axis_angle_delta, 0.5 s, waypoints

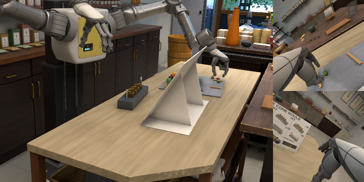R 561 -450 1144, 0 0 -100, 100 0 0, 104, tips 9 -10 133, 25 112 135, 6 113 135, -11 113 131. L 697 444 898, 0 0 -100, -95 -32 0, 17, tips 15 -27 134, 16 -74 135, 6 -47 79, -11 -43 71. Base. Camera 1300 -1254 1337, -54 78 -31, 81 58 4

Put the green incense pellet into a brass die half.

right position: -0.1 0.0 0.0; thumb: 0.0 0.0 0.0; index: 0.0 0.0 0.0; middle: 0.0 0.0 0.0; ring: 0.0 0.0 0.0
left position: 0.2 -0.5 -3.2; rotation: 0.18 0.98 -0.02 0.1; gripper: 1.6; thumb: 0.0 0.1 0.0; index: 0.0 0.0 0.0; middle: 0.0 0.0 0.0; ring: 0.0 0.0 0.0
base: 0.0 0.0 0.0
